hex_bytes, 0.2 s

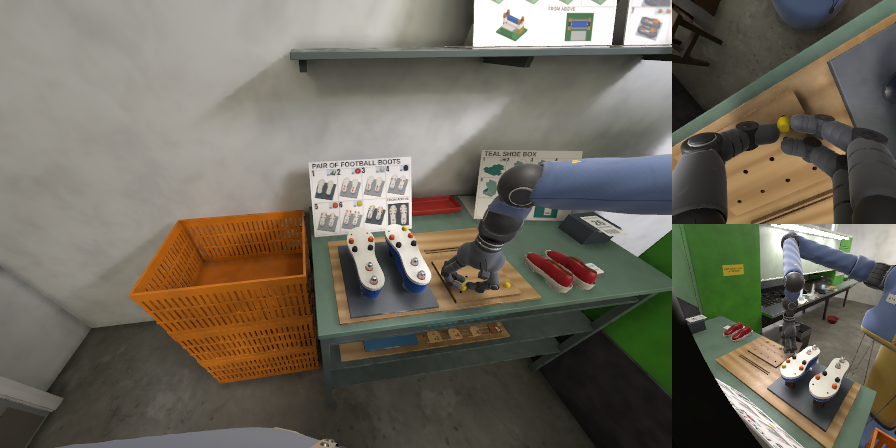R 390 592 415, 0 100 0, -90 0 44, 6, tips 0 -16 158, 15 16 160, -15 7 158. Base. Camera 638, 0 64 77, 100 1 0

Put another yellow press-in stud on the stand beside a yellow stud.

7DA88564D800800800FFF800800800800800800800800800800800800
